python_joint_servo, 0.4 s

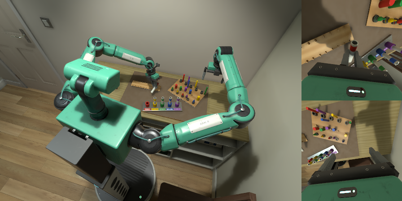R joints 113 53 -104 80 -77 97 -164, 649 -412 282, -1 1 -100, 18 -98 -1, 110. L joints 104 14 -121 85 -54 54 33, 596 -25 83, -14 -30 -94, -32 -89 33, 17. Torso joints 646. Base. Camera -183 -379 1044, 53 27 -80, 44 -90 -1
right.servo_j([1.974, 0.925, -1.807, 1.402, -1.346, 1.698, -2.858])
right.gripper.move(0.110)
left.servo_j([1.819, 0.252, -2.107, 1.492, -0.939, 0.941, 0.584])
left.gripper.move(0.017)
torso.move(0.646)
base.move(0.000, 0.000, 0.000)

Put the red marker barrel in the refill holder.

right.servo_j([1.970, 0.927, -1.808, 1.405, -1.348, 1.693, -2.858])
left.servo_j([1.834, 0.368, -2.086, 1.707, -1.057, 0.738, 0.453])
left.gripper.move(0.013)
torso.move(0.649)
